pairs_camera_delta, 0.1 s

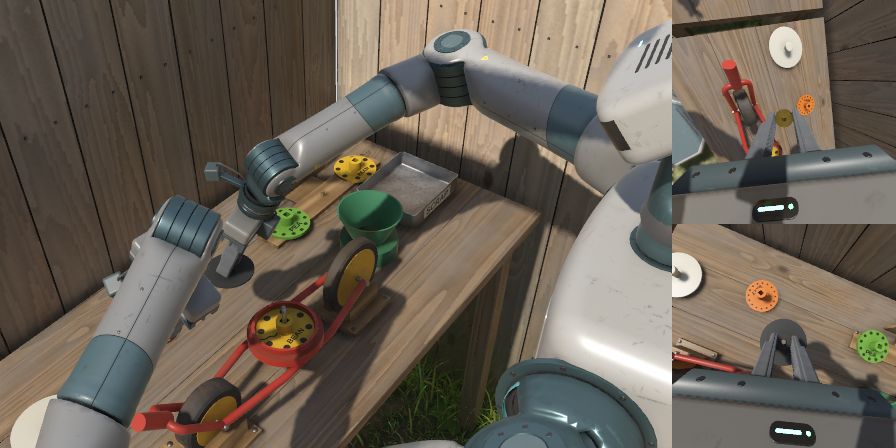R -191 70 1358, -36 60 71, 39 -60 70, 25. L -248 137 1094, -29 50 82, -66 -72 21, 31. Base. Camera 1087, 0 -76 -65

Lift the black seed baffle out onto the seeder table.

R: position x=-36 y=+15 z=+68 rotation rx=+0.5 ry=+1.6 rz=+2.0 grip=-25 | L: position x=+0 y=+0 z=+0 rotation rx=+0.1 ry=+0.0 rz=+0.0 grip=-31 | base forward=+0 left=+0 turn_left=+0.0
